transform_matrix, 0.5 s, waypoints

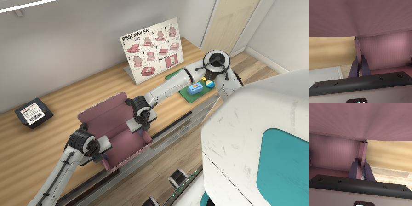R 425 -62 33, 0 1 -100, -10 -100 0, 18. L 447 158 23, 0 0 -100, -10 -100 0, 9. Base. Camera 189 92 744, 40 -38 -84, -65 -76 3
right matrix: 0.995 -0.098 -0.003 0.425 -0.098 -0.995 0.005 -0.062 -0.004 -0.005 -1.000 0.033; gripper: 0.018
left matrix: 0.995 -0.099 -0.001 0.447 -0.099 -0.995 -0.004 0.158 0.000 0.004 -1.000 0.023; gripper: 0.009
base: 0.000 0.000 0.000

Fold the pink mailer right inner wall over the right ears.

right matrix: 0.995 -0.102 -0.002 0.425 -0.102 -0.995 -0.001 -0.064 -0.002 0.001 -1.000 0.032; gripper: 0.008
left matrix: 0.995 -0.099 0.000 0.446 -0.099 -0.995 -0.002 0.162 0.001 0.002 -1.000 0.018; gripper: 0.000
base: 0.000 0.000 0.001
